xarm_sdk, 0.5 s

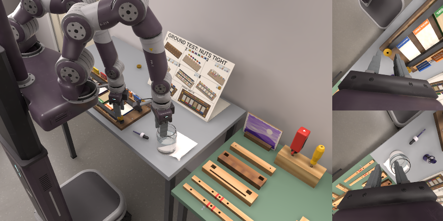R 241 -410 999, 0 0 -100, 43 90 0, 37. L 246 -144 917, 0 0 -100, 82 57 0, 37. Base. Camera -330 -969 1828, 54 50 -68, 70 -72 2
right.set_servo_cartesian([241.3, -410.3, 999.4, 179.9, 0.2, 154.8])
right.set_gripper_position(336)
left.set_servo_cartesian([245.6, -144.2, 916.9, -179.9, 0.0, 124.8])
left.set_gripper_position(334)
base.move(0.0, 0.0, 0.0)

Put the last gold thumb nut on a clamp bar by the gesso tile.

right.set_servo_cartesian([240.7, -410.5, 999.5, 180.0, 0.2, 154.8])
left.set_servo_cartesian([244.8, -145.1, 918.6, -179.9, -0.1, 124.8])
base.move(2.2, 0.0, 0.0)
